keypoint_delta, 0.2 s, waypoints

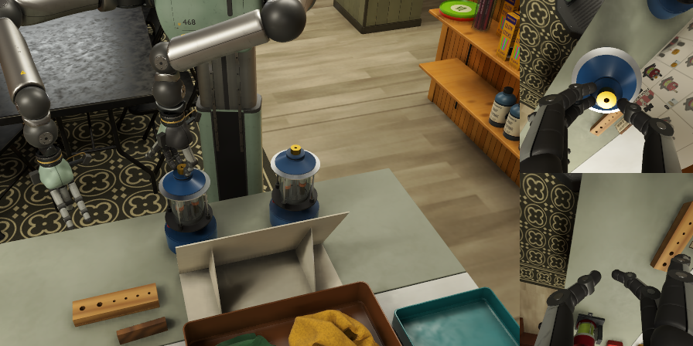R -536 943 1044, 0 100 0, 60 0 -80, 15, tips 0 -17 145, 23 96 135, 0 16 147, -23 103 129. L -229 868 1097, 0 100 -1, 78 0 -63, 31, tips 0 25 145, 23 -23 146, 0 -24 147, -23 -99 132. Base. Camera 1146, -1 63 78, 100 2 0

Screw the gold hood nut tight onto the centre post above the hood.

R500500500t500500500i500504496m500501500r500500500 L504500500505501524493501475t500501500i500500500m500500500r500497498 B500500500
